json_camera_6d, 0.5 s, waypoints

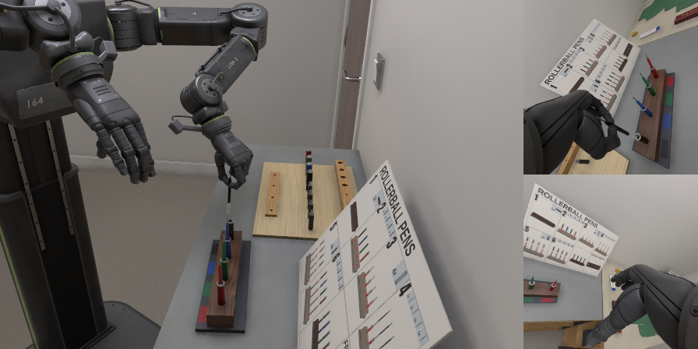R -193 -18 602, -2 89 46, 81 29 -51, 81, tips 13 -10 103, 18 89 104, 3 90 105, -11 90 102, -24 88 86. L -64 27 905, -2 88 47, -75 -32 57, 0, tips 14 -31 90, 16 -45 92, 5 -38 52, -8 -35 47, -18 -35 43. Base. Camera 616, 2 -89 -46
{"right": {"position": [-0.193, -0.018, 0.602], "rotation": [0.583, -0.366, 0.726, 0.812, 0.288, -0.507], "gripper": 0.081, "thumb": [0.013, -0.010, 0.103], "index": [0.018, 0.089, 0.104], "middle": [0.003, 0.090, 0.105], "ring": [-0.011, 0.090, 0.102], "little": [-0.024, 0.088, 0.086]}, "left": {"position": [-0.064, 0.027, 0.905], "rotation": [-0.656, 0.341, -0.673, -0.754, -0.324, 0.571], "gripper": 0.000, "thumb": [0.014, -0.031, 0.090], "index": [0.016, -0.045, 0.092], "middle": [0.005, -0.038, 0.052], "ring": [-0.008, -0.035, 0.047], "little": [-0.018, -0.035, 0.043]}, "base": [0.000, 0.000, 0.000]}

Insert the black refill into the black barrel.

{"right": {"position": [-0.193, -0.018, 0.602], "rotation": [0.583, -0.366, 0.725, 0.812, 0.287, -0.508], "gripper": 0.081, "thumb": [0.013, -0.010, 0.103], "index": [0.018, 0.089, 0.104], "middle": [0.003, 0.090, 0.105], "ring": [-0.011, 0.090, 0.102], "little": [-0.024, 0.088, 0.086]}, "left": {"position": [-0.062, 0.049, 0.914], "rotation": [-0.660, 0.341, -0.670, -0.752, -0.307, 0.584], "gripper": 0.000, "thumb": [0.015, -0.037, 0.087], "index": [0.017, -0.038, 0.088], "middle": [0.005, -0.037, 0.053], "ring": [-0.008, -0.035, 0.047], "little": [-0.018, -0.035, 0.043]}, "base": [0.000, 0.000, 0.000]}
